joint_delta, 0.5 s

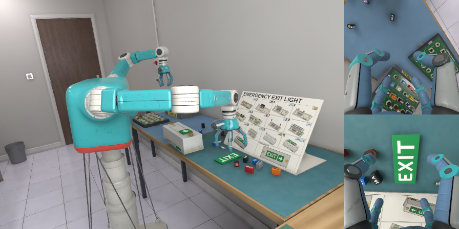R joints 82 46 -81 74 92 -79 -20, 562 -231 74, 1 0 -100, 42 91 0, 108, tips 0 -61 123, 61 0 123, 0 61 123, -61 0 123. L joints 124 96 -103 113 -63 94 -120, 372 393 308, -1 0 -100, -93 -37 1, 55, tips 0 35 123, 35 0 123, 0 -34 123, -35 0 123. Torso joints 378. Base. Camera 190 -1153 486, 13 96 -25, 98 -16 -11

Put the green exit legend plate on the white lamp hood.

R454490488520463542520486t500506500i492500500m500492500r508500500 L500500500500500500500499t500500500i499500500m500500500r500500500 B500500500
